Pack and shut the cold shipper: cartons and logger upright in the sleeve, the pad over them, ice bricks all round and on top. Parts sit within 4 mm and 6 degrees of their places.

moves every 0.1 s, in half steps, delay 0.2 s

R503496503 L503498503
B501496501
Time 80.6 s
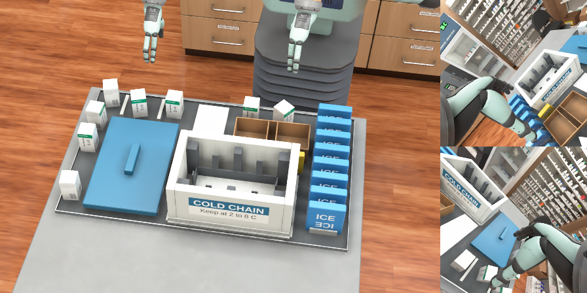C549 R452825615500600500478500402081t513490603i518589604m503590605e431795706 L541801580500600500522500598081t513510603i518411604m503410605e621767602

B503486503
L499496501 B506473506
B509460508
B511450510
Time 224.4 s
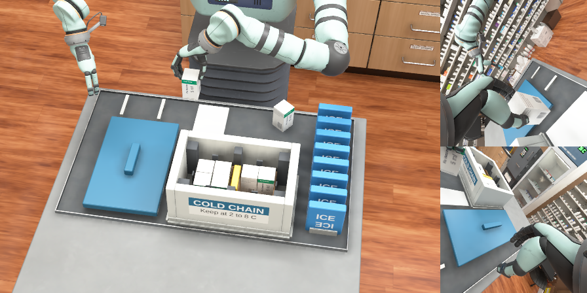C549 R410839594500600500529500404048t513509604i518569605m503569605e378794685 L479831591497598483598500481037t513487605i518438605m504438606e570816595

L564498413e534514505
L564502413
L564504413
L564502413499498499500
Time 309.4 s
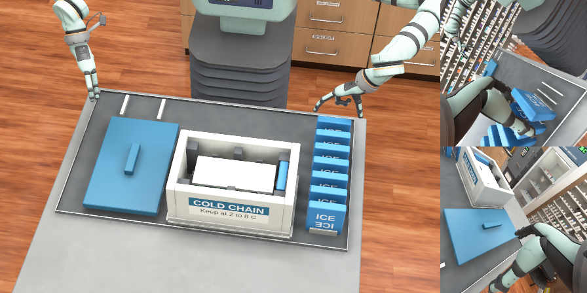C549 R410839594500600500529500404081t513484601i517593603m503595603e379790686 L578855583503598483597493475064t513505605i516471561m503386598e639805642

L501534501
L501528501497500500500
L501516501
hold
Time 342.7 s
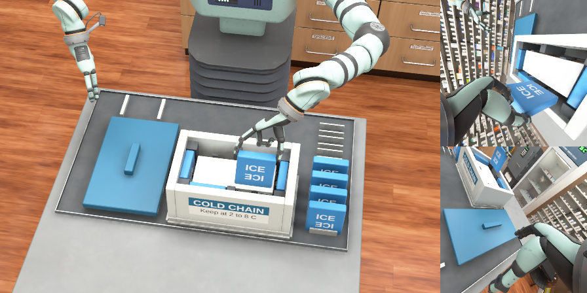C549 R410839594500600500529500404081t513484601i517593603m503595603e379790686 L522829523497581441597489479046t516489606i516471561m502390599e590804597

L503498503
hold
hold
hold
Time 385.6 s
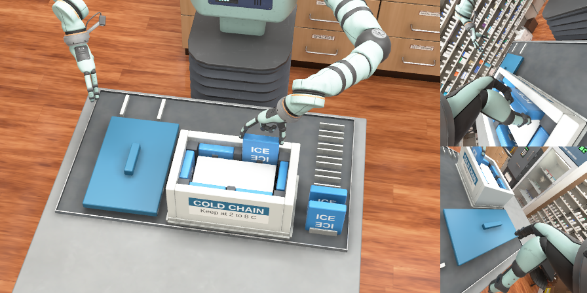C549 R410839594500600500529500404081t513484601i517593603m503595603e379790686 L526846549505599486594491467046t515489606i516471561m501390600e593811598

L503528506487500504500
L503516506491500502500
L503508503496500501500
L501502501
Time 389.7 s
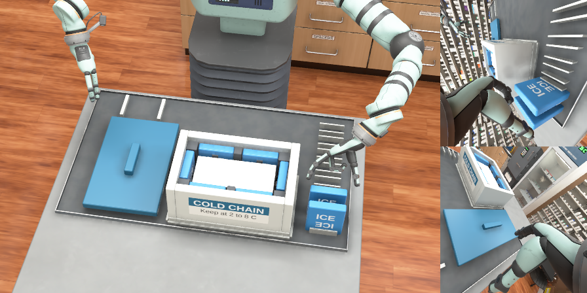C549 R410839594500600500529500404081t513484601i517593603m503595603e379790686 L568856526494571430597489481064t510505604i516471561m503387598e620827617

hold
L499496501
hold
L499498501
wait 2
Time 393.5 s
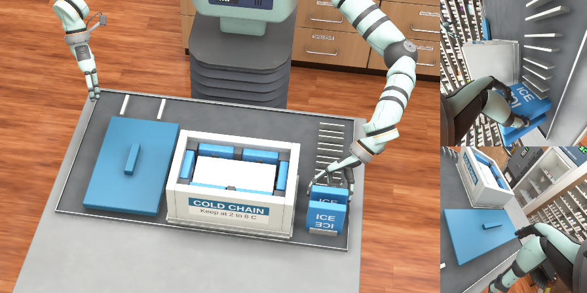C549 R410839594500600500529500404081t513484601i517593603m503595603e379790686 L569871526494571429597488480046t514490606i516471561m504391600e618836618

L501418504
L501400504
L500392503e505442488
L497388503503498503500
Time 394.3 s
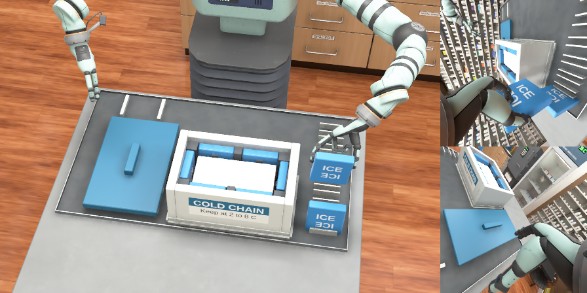C549 R410839594500600500529500404081t513484601i517593603m503595603e379790686 L567834526494574433598493483046t516489606i516471561m503391600e620816614

L473478508523480517500
L471492510525478518500
L470498508525478518500
L470500508523478517500
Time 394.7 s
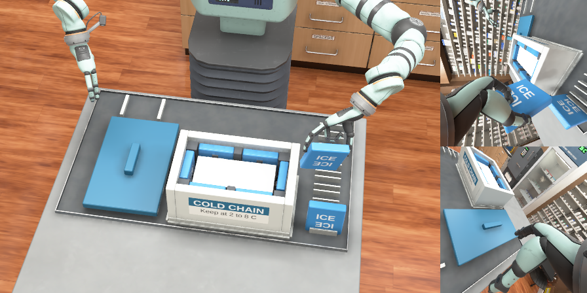C549 R410839594500600500529500404081t513484601i517593603m503595603e379790686 L561829528495584445600506499046t516489606i516471561m503391600e617812612

L471500510522478518500
L473500508523476520500
L473500508525476518500
L473500508525478518500
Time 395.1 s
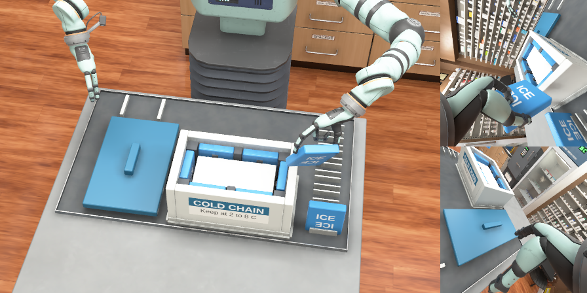C549 R410839594500600500529500404081t513484601i517593603m503595603e379790686 L555830529492590458597517516046t516489606i516471561m503391600e616811611

L471500510523478517500
L471500510523478517500
L473500508525478518500
L473500508523478520500
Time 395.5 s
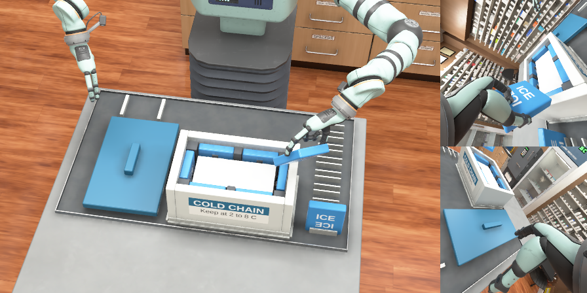C549 R410839594500600500529500404081t513484601i517593603m503595603e379790686 L548831531485596476589524539046t516489606i516471561m503391600e614811609

L474500510522478518500
L474500510523478517500
L474500510525478518500
L474500510525478518500e493492495
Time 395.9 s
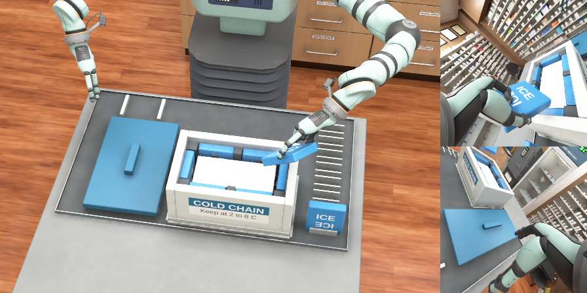C549 R410839594500600500529500404081t513484601i517593603m503595603e379790686 L541832533474596490577527558046t516489606i516471561m503391600e613810608

L473500508523478517500
L473502508523476517500
L474504510525476518500
L474502510525478518500
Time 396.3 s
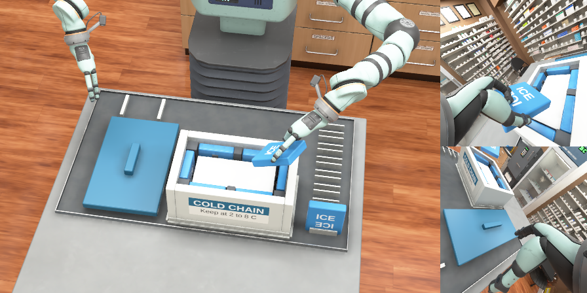C549 R410839594500600500529500404081t513484601i517593603m503595603e379790686 L534833535463593502561523575046t516489606i516471561m503391600e611809608

L474500510523478517500
L474502510523478517500
L474504510523478520500
L475512511522478518500
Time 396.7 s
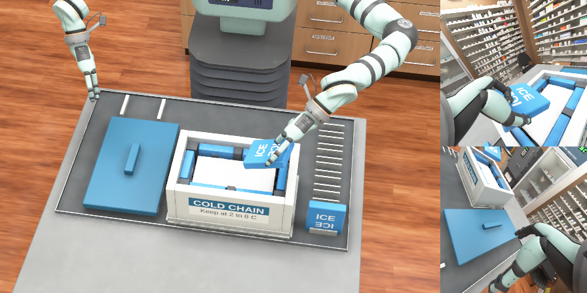C549 R410839594500600500529500404081t513484601i517593603m503595603e379790686 L528834537450586511545515588046t516489606i516471561m502391600e610808607

L478522512521480514500
L484534509516486512500
L490542507511490509500
L496534504
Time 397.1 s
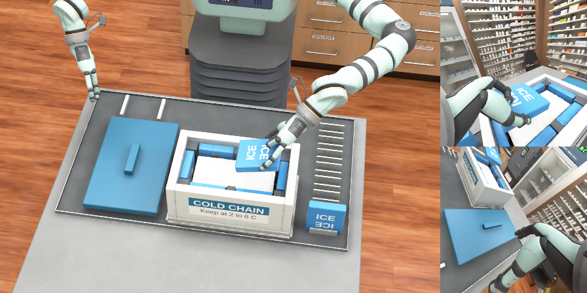C549 R410839594500600500529500404081t513484601i517593603m503595603e379790686 L522840539438577516530505595046t515489606i516471561m502391600e609810606

L500522503501498501500
L500508503
L501500501
hold
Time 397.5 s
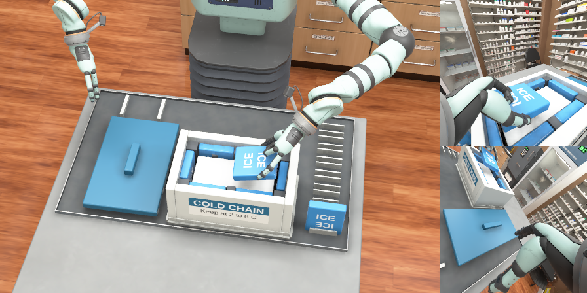C549 R410839594500600500529500404081t513484601i517593603m503595603e379790686 L521846539436575516528503596046t515489606i516471561m502391600e609813606

hold
hold
hold
hold
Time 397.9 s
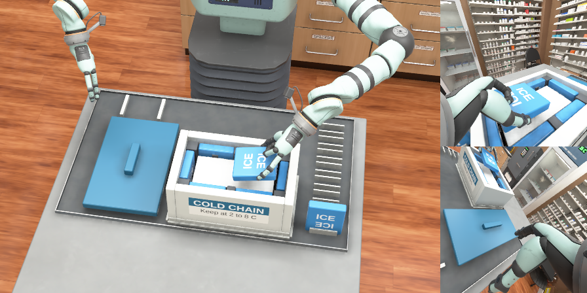C549 R410839594500600500529500404081t513484601i517593603m503595603e379790686 L521846539436575516528503596046t515489606i516471561m502391600e609814606

hold
L501502504494504497500
L504506504489506494500
L503504503492506497500
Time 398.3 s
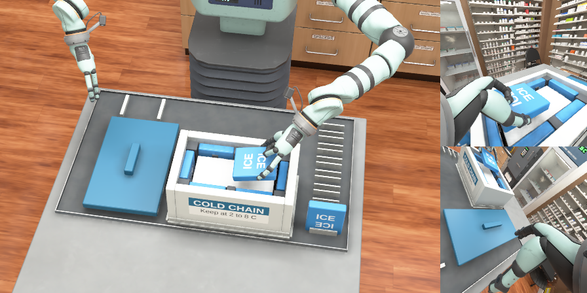C549 R410839594500600500529500404081t513484601i517593603m503595603e379790686 L521846539437576516529504596046t515489606i516471561m502391600e609814606

L503500503
L503504503500500500500
L501512501
L501518501
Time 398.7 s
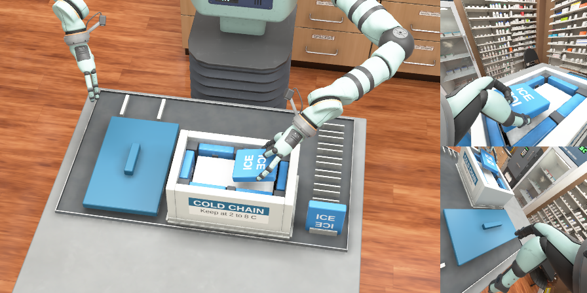C549 R410839594500600500529500404081t513484601i517593603m503595603e379790686 L522848539439578515532507595046t515489606i516471561m502391600e609815606

L503518503
L503516503
L503510503
L503504503
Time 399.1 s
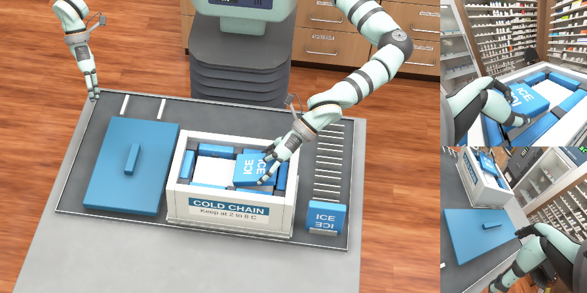C549 R410839594500600500529500404081t513484601i517593603m503595603e379790686 L522853539439578515531506595046t515489606i516471561m502391600e609817607

hold
hold
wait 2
Lt496514499m500494497
Lt495515499m500492496
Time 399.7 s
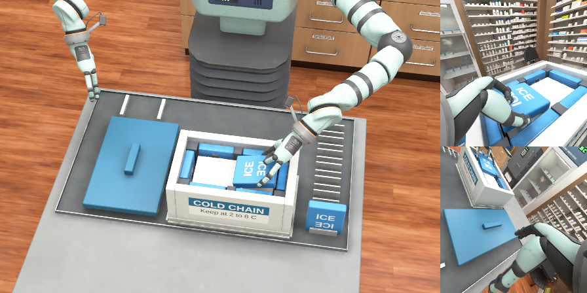C549 R410839594500600500529500404081t513484601i517593603m503595603e379790686 L522854539439578515531506595046t515489606i516471561m502391600e609818607

Lt495519497m500491494
L500498503t497515497m500496498
Lt498508498m501502501
Lt499501500m501504503
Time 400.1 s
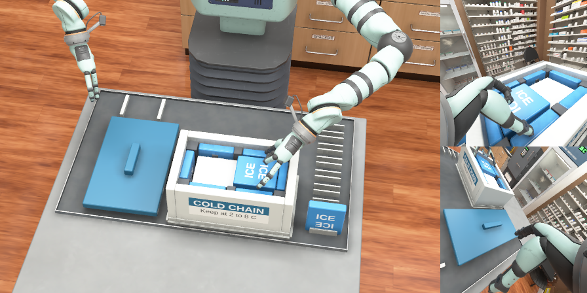C549 R410839594500600500529500404081t513484601i517593603m503595603e379790686 L522854539439578515531507595068t510507604i516471561m502382595e609818607

Lt500496501
Lt500495501
Lt500495501
Lt501496500
Lt501497500
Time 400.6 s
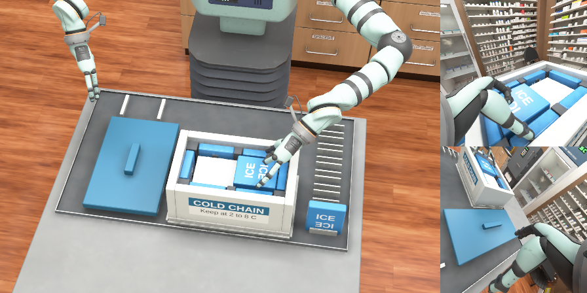C549 R410839594500600500529500404081t513484601i517593603m503595603e379790686 L522854539439578515531506595065t510506604i516471561m503386598e609818607

L501498501
Lt500502500
Lt500498501
hold
L503498503
Lt500498501
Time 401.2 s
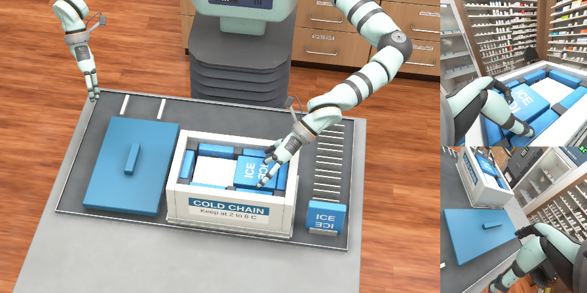C549 R410839594500600500529500404081t513484601i517593603m503595603e379790686 L522854539439578515531506595062t512504605i516471561m503386598e609818607

hold
Lt499501500
Lt498506498
L503484503499500499500t497510497
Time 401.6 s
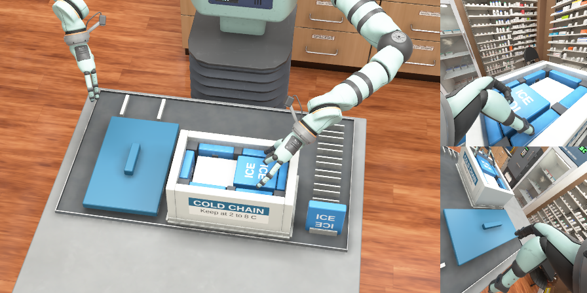C549 R410839594500600500529500404081t513484601i517593603m503595603e379790686 L522854539439578515531506595061t513502606i516471561m503386598e609818607

L503460503t497513496
L507444499494506497500t498504499
L516442494486514491500t499497501
L523456490479518486500t500493502
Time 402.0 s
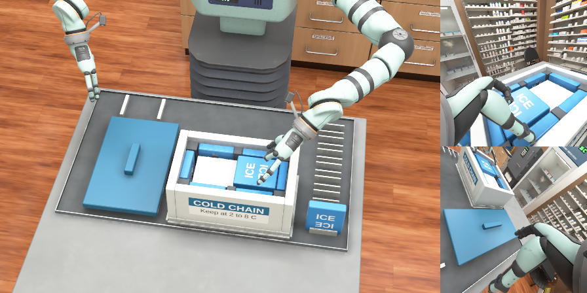C549 R410839594500600500529500404081t513484601i517593603m503595603e379790686 L523847539441579514533508594072t510513602i516471561m503386598e609815607

L526480487477520483500t500494502
L528496486477522483500
L528500486477524483500
L529502487477522483500
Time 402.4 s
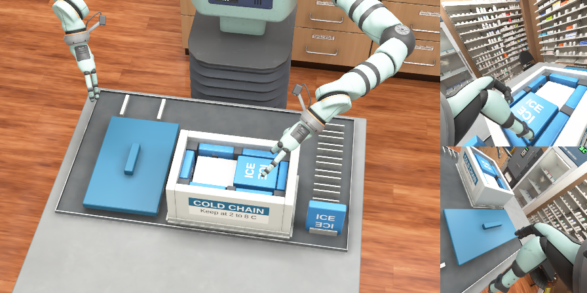C549 R410839594500600500529500404081t513484601i517593603m503595603e379790686 L528842535452588509548518586065t510506604i516471561m503386598e609813606

L527500489475522482500t500499500
L527500489474522483500
L527502489477522483500
L526502487477522483500
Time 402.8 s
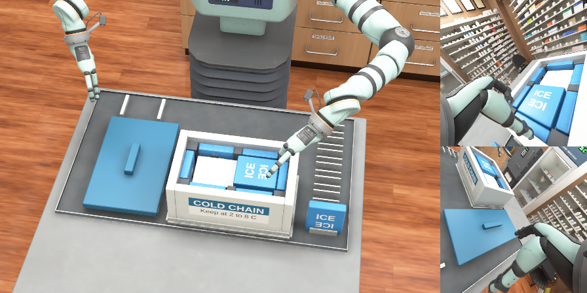C549 R410839594500600500529500404081t513484601i517593603m503595603e379790686 L535844532465594499565525572064t510505605i516471561m503386598e609815607

L526502487477522483500
L529502487475522482500
L529502487475522482500
L527500489477522483500
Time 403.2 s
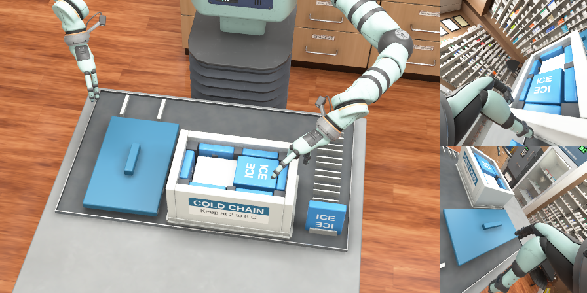C549 R410839594500600500529500404081t513484601i517593603m503595603e379790686 L541845528477596487579527555063t510505604i516471561m503386598e609817607

L527500489477524483500
L527502489474522483500
L527502489474522483500
L530504489475522482500e500502500
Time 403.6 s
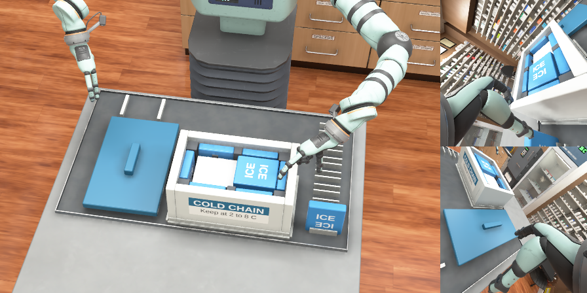C549 R410839594500600500529500404081t513484601i517593603m503595603e379790686 L547846525486595472591524535063t510505604i516471561m503386598e609819607

L527504489477522483500e499500499
L527502489477522483500
L530502489475522482500
L530502489475522482500
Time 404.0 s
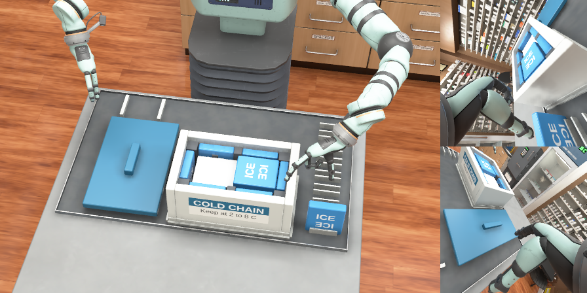C549 R410839594500600500529500404081t513484601i517593603m503595603e379790686 L554847521492590457598516515063t510505604i516471561m503386598e609819607

L527502489477522483500
L527504489477522483500
L529504487475522482500
L530508489475522482500
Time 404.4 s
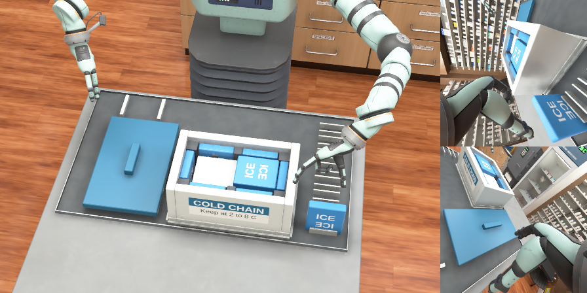C549 R410839594500600500529500404081t513484601i517593603m503595603e379790686 L560848517495582443600504496063t510505604i516471561m503386598e609821607

L529514490477520483500
L523524493482516486500
L513534496490508492500
L503528500496502498500
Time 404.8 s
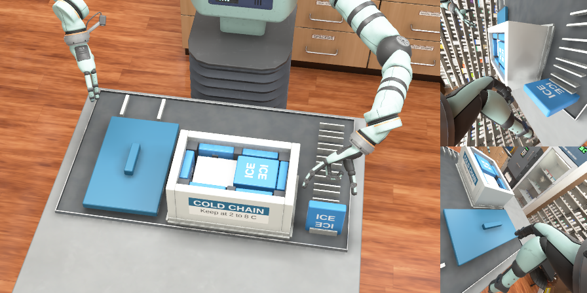C549 R410839594500600500529500404081t513484601i517593603m503595603e379790686 L566851514494572431598490481063t510505604i516471561m503386598e609824608

L501514501
L500500503500500500500
hold
hold
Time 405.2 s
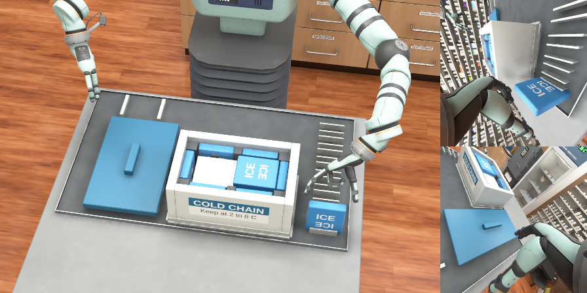C549 R410839594500600500529500404081t513484601i517593603m503595603e379790686 L566856514494571430597489481063t510505604i516471561m503386598e609826608

hold
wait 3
L501512501
L503530503
L503538503
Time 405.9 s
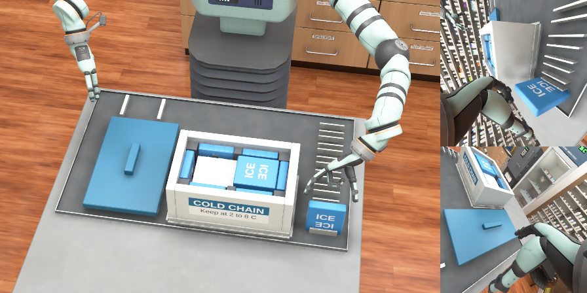C549 R410839594500600500529500404081t513484601i517593603m503595603e379790686 L566857514494571430597488480063t510505604i516471561m503386598e608827608

L501540501
L501538501
L503536503
L503532503
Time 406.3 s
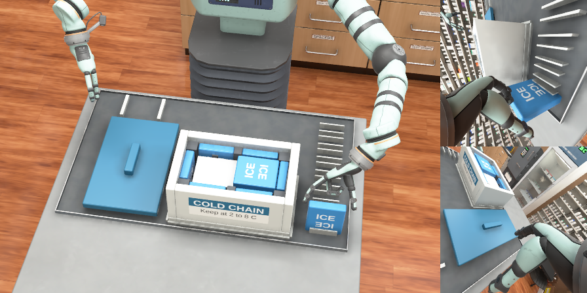C549 R410839594500600500529500404081t513484601i517593603m503595603e379790686 L566866514494571430597488480063t510505604i516471561m503386598e607832609

L504524502
L503512503
hold
L501498501
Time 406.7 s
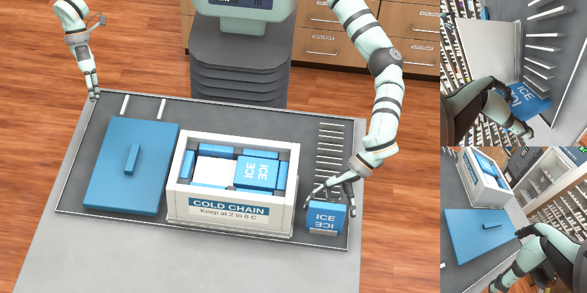C549 R410839594500600500529500404081t513484601i517593603m503595603e379790686 L567872514494571430597488480063t510505604i516471561m503386598e606834609

hold
hold
Lt501495500m500506503
Lt502489501m500510506
Lt502483502m500510506
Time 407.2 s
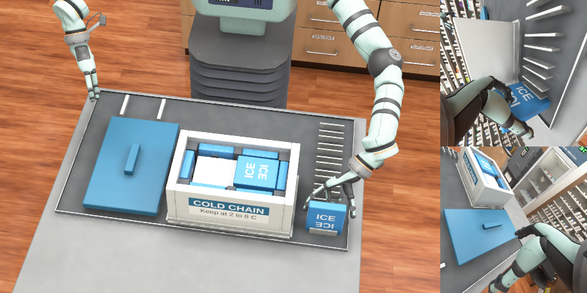C549 R410839594500600500529500404081t513484601i517593603m503595603e379790686 L567872514494571430597488480063t510505604i516471561m503386598e606834609

Lt502483501m500511505
L503498503t502486500m500511505
L501498501499500501500t502484499
Lm501511505
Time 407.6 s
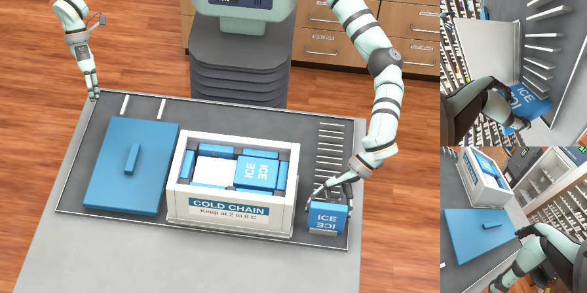C549 R410839594500600500529500404081t513484601i517593603m503595603e379790686 L567872514494571430597488480049t512493606i516471561m503393602e606834609

hold
hold
L500486503
L500470503
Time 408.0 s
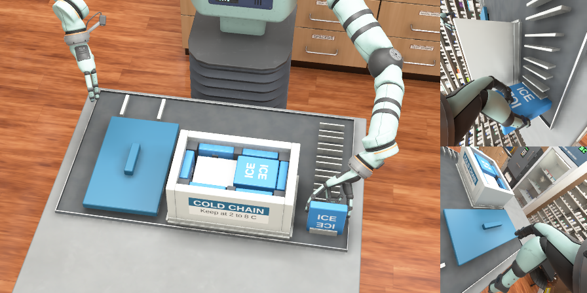C549 R410839594500600500529500404081t513484601i517593603m503595603e379790686 L567872514494570429597489480047t512491606i516471561m503392601e606835609

L500444503
L498420504e512458492
L497400506501498501500
L493392507506494503500
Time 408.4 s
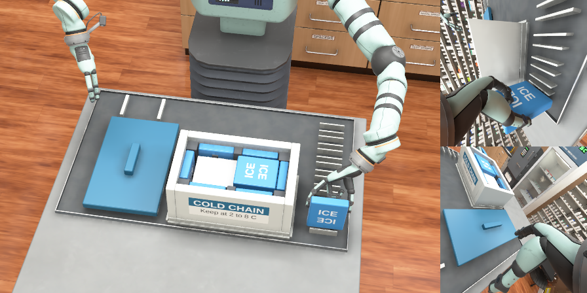C549 R410839594500600500529500404081t513484601i517593603m503595603e379790686 L567862514494570429597489480047t514491606i516471561m504392601e608829609

L484392509510492508500
L475396511512488511500
L468410513516484512500
L461428516522482515500
